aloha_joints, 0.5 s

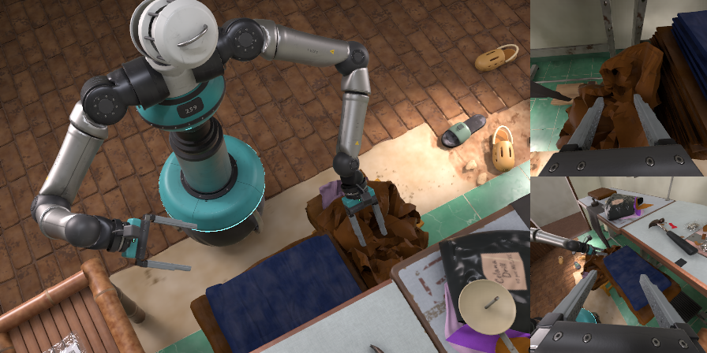R joints 36 52 -5 116 -82 82 -6, 415 -150 931, 36 75 -55, 79 -56 -24, 80. L joints 46 63 -81 96 16 -35 -107, 498 305 608, 71 1 -71, 2 -100 1, 56. Torso joints 66. Camera 898 -113 2144, -41 14 -90, 45 89 -7
[0.805, 1.101, -1.411, 1.683, 0.286, -0.616, -1.861, 0.70, 0.628, 0.906, -0.090, 2.018, -1.426, 1.438, -0.100, 1.00, 0.066]

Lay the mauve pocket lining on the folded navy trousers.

[0.701, 1.396, -1.394, 2.189, 0.195, -0.877, -1.635, 0.70, 0.628, 0.906, -0.090, 2.017, -1.426, 1.438, -0.100, 1.00, 0.066]
